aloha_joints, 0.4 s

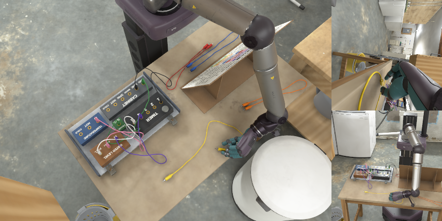R joints -16 96 -11 52 -51 73 81, 546 -101 9, -60 -55 -57, 64 -76 6, 11, tips 14 28 124, 15 65 125, 7 43 74, -10 40 66, -22 39 60. Torso joints 862. Base. Camera 671 -431 1149, -33 21 -92, 63 77 -5
[-0.271, 1.681, -0.184, 0.900, -0.896, 1.269, 1.409, 0.11, 0.014, 0.028, 0.124, 0.015, 0.065, 0.125, 0.007, 0.043, 0.074, -0.010, 0.040, 0.066, -0.022, 0.039, 0.060, 0.862, 0.000, 0.000, 0.000]

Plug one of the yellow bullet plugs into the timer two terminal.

[-0.270, 1.721, -0.187, 0.858, -0.896, 1.269, 1.409, 0.11, 0.015, 0.028, 0.124, 0.015, 0.064, 0.125, 0.007, 0.043, 0.074, -0.010, 0.040, 0.066, -0.021, 0.039, 0.059, 0.862, 0.000, 0.000, 0.000]
